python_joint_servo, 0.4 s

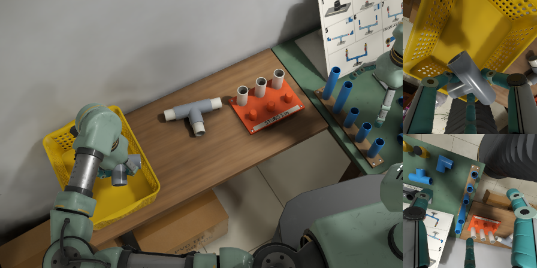R joints 101 46 -82 121 -118 124 124, 402 -198 240, 0 0 -100, 0 100 0, 142, tips 0 -82 147, 71 41 147, -71 41 147. L joints 87 76 -82 102 124 -113 -130, 440 475 152, 6 3 -100, 97 -23 6, 44, tips 0 31 145, 17 -19 145, -30 -15 147. Torso joints 341. Base. Camera -80 363 1223, 45 -10 -89, -27 -96 -3
right.servo_j([1.768, 0.802, -1.426, 2.116, -2.057, 2.164, 2.166])
right.gripper.move(0.142)
right.move_thumb(0.000, -0.082, 0.147)
right.move_index(0.071, 0.041, 0.147)
right.move_middle(-0.071, 0.041, 0.147)
left.servo_j([1.521, 1.320, -1.430, 1.781, 2.173, -1.977, -2.267])
left.gripper.move(0.044)
left.move_thumb(0.000, 0.031, 0.145)
left.move_index(0.017, -0.019, 0.145)
left.move_middle(-0.030, -0.015, 0.147)
torso.move(0.341)
base.move(0.000, 0.000, 0.000)

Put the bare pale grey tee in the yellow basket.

right.servo_j([1.768, 0.803, -1.426, 2.116, -2.057, 2.164, 2.165])
left.servo_j([1.316, 1.327, -1.447, 1.657, 2.036, -1.752, -2.439])
left.gripper.move(0.029)
left.move_thumb(0.001, 0.005, 0.133)
left.move_index(-0.009, -0.001, 0.127)
left.move_middle(0.005, 0.008, 0.126)
